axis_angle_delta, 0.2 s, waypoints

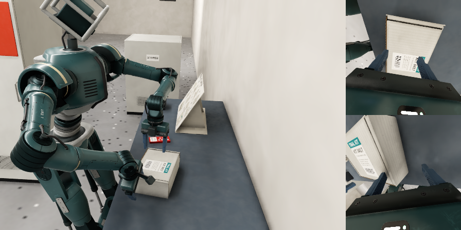R 352 -154 63, -1 53 -85, 2 -85 -53, 92. L 366 26 136, 0 -1 -100, 100 -5 0, 76. Base. Camera 679 -975 753, -21 89 -40, 97 25 4

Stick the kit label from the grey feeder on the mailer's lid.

right position: -0.8 -1.8 3.6; rotation: -0.29 -0.51 -0.81 0.6; gripper: 9.2
left position: -2.6 7.4 0.8; rotation: 0.00 0.01 -1.00 26.4
base: 0.0 0.0 0.0
